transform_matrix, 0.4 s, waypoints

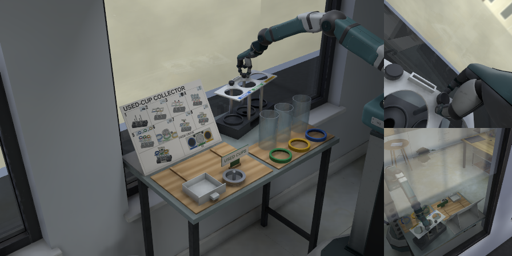R 27 -760 226, 0 0 -100, -6 -100 0, 16, tips 15 24 125, 15 66 125, 7 45 69. Base. Camera 1557 540 1077, -58 -64 -50, -73 68 -3
matrix: 0.998 -0.064 0.000 0.027 -0.064 -0.998 0.003 -0.760 0.000 -0.003 -1.000 0.226; gripper: 0.016; thumb: 0.015 0.024 0.125; index: 0.015 0.066 0.125; middle: 0.007 0.045 0.069
base: 0.000 0.000 0.000

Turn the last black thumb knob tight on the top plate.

matrix: 0.998 -0.064 0.001 0.026 -0.064 -0.998 0.004 -0.760 0.001 -0.004 -1.000 0.226; gripper: 0.008; thumb: -0.002 0.030 0.125; index: 0.032 0.060 0.126; middle: 0.007 0.044 0.068
